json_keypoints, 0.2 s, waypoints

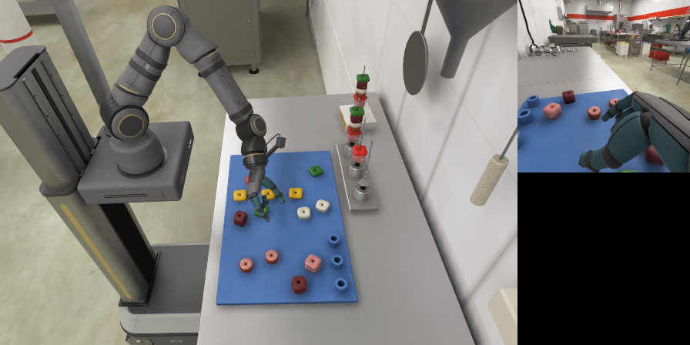R 444 -195 82, 56 -39 -73, -58 -82 -1, 35, tips 13 7 105, 12 72 106, 5 37 62. Base. Camera 463 -767 794, -6 70 -71, 100 1 -7
{"arm": {"points": [377.5, -147.8, 169.6, 460.4, -172.0, 81.8, 428.5, -217.2, 81.5], "thumb": [12.7, 6.8, 104.6], "index": [12.3, 72.5, 105.6], "middle": [5.5, 36.8, 61.8]}, "base": [0.0, 0.0, 0.000]}

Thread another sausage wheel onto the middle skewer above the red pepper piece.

{"arm": {"points": [334.6, -183.3, 160.2, 412.8, -220.2, 72.5, 374.2, -259.9, 72.2], "thumb": [12.8, 7.4, 104.6], "index": [12.2, 72.3, 105.6], "middle": [5.5, 36.9, 61.0]}, "base": [0.1, 0.1, 0.000]}
